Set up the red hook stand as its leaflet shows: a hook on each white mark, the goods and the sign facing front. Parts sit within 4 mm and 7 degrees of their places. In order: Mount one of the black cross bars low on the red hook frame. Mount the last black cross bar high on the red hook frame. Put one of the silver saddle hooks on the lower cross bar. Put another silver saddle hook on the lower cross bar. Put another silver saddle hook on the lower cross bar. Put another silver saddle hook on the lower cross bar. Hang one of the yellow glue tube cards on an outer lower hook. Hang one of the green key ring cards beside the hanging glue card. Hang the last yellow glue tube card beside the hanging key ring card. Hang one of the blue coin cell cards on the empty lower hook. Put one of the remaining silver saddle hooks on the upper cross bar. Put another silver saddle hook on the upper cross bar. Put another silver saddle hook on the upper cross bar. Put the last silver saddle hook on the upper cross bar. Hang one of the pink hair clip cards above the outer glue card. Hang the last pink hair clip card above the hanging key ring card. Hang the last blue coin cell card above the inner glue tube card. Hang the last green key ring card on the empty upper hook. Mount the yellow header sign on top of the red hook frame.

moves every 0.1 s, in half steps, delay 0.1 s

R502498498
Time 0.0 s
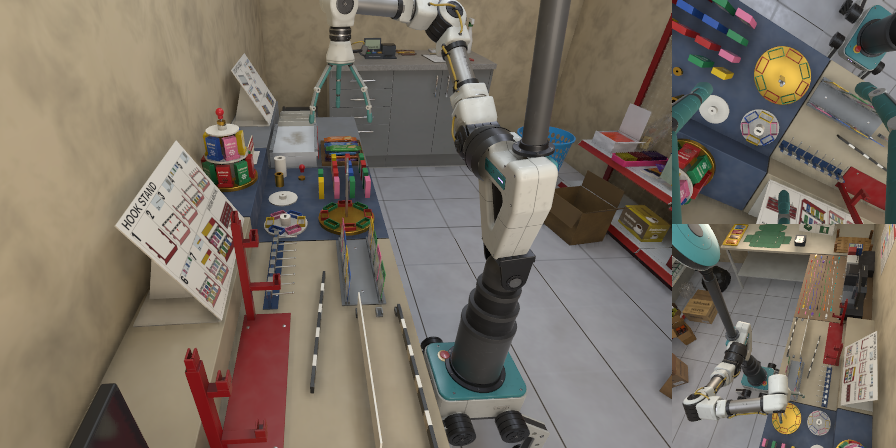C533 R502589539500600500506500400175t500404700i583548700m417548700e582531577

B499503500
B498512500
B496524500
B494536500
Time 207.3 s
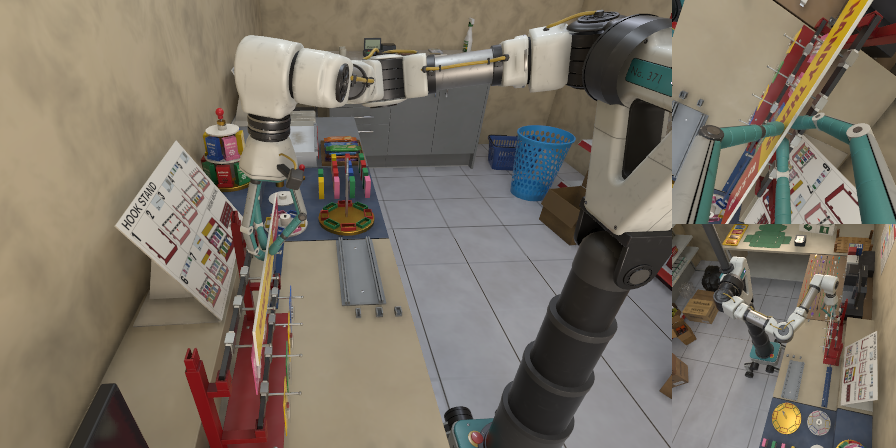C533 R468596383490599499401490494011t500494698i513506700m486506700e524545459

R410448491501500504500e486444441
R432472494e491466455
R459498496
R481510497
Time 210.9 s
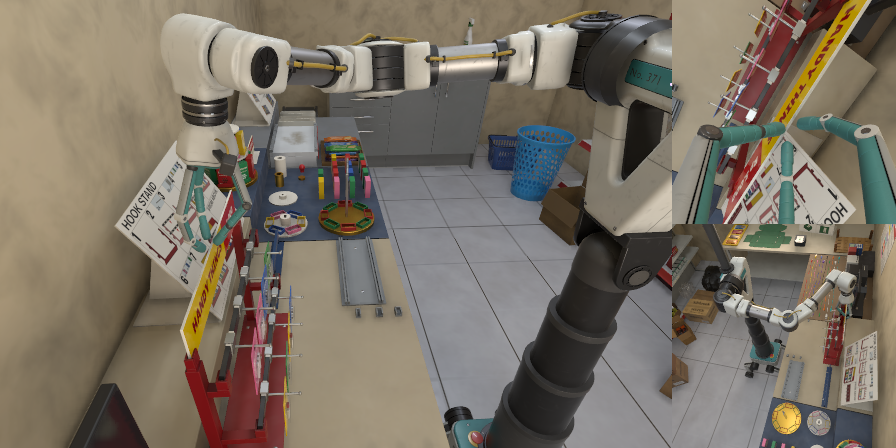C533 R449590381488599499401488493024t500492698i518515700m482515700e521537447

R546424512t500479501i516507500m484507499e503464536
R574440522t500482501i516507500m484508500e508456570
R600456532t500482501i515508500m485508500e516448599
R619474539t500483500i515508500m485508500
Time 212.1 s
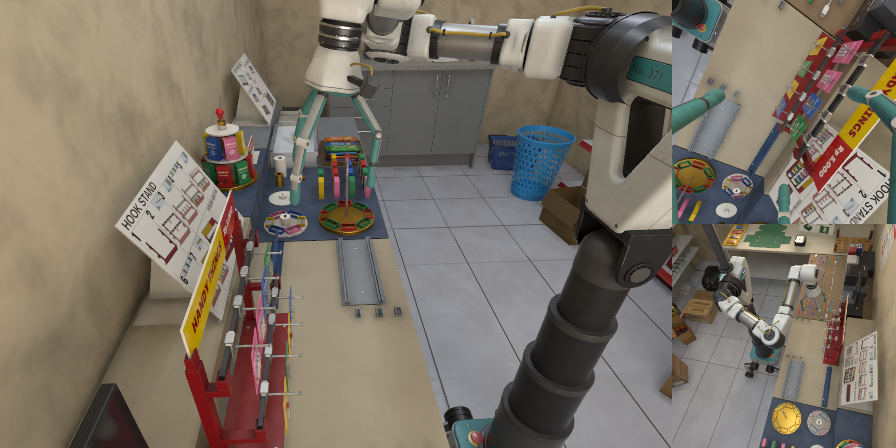C533 R495571398487599498401487493163t500416700i578545700m423545700e530528482

R517494504m498501500e518450526
hold
hold
hold
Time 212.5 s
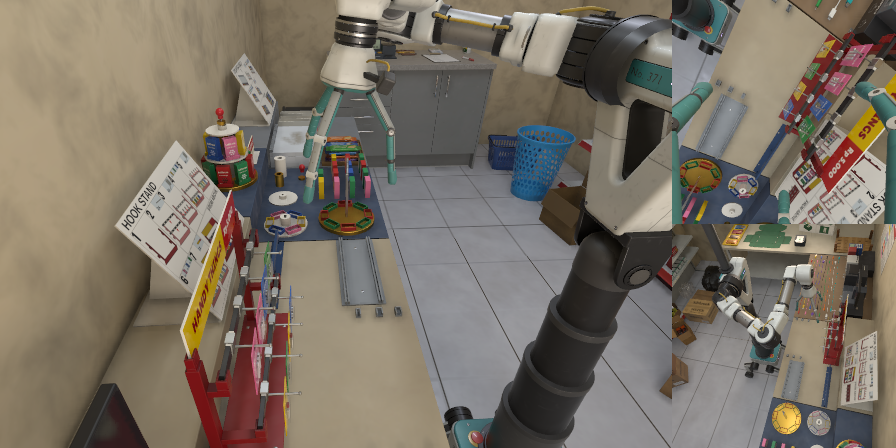C533 R500570399488599499401488493175t500404700i583548700m417548700e533518486

hold
hold
hold
hold
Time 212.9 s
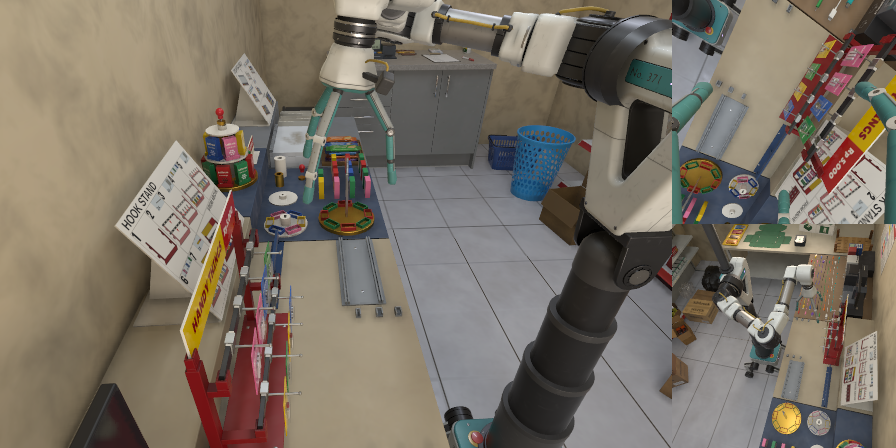C533 R500570399488599499401488493175t500404700i583548700m417548700e533518486

hold
hold
hold
hold
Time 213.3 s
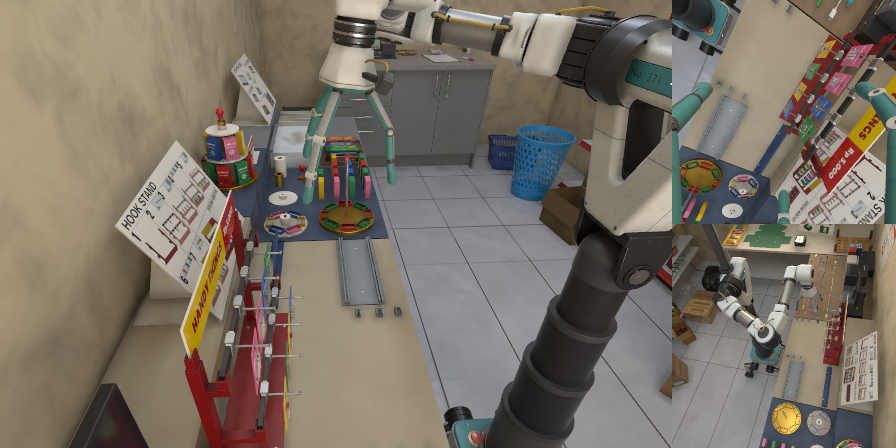C533 R500570399488599499401488493175t500404700i583548700m417548700e533518486

hold
hold
hold
hold
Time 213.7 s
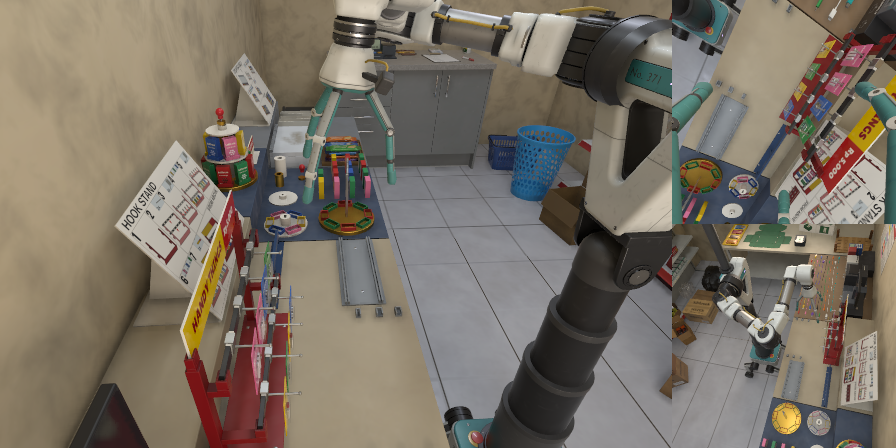C533 R500570399488599499401488493175t500404700i583548700m417548700e533518486

done
